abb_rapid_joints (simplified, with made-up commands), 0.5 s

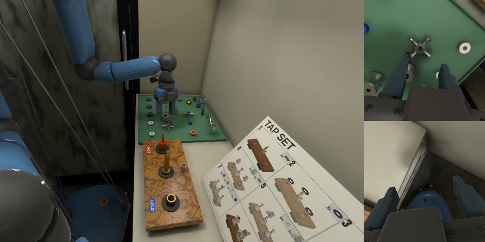R joints 43 -5 121 0 -102 0, 344 -463 132, 18 -16 -97, -68 -73 -1, 94. L joints -3 -2 110 3 -106 -53, 424 186 82, 3 -6 -100, -83 -55 1, 52. Torso joints 792. Base. Camera 433 -507 511, 8 83 -56, 99 -2 11
T_ROB_R: MoveAbsJ [43.4,-5.0,121.3,0.5,-102.0,-0.5], v10, fine, tool0;
T_ROB_R: g_MoveTo 94.0;
T_ROB_L: MoveAbsJ [-2.7,-2.1,110.0,3.4,-105.9,-52.8], v10, fine, tool0;
T_ROB_L: g_MoveTo 52.2;
Set_torso [791.9];
Set_base [0.0,0.0,0.0];

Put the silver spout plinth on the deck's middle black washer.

T_ROB_L: MoveAbsJ [7.5,-3.0,107.3,3.6,-101.7,-52.9], v150, fine, tool0;
Set_base [0.2,0.0,0.0];
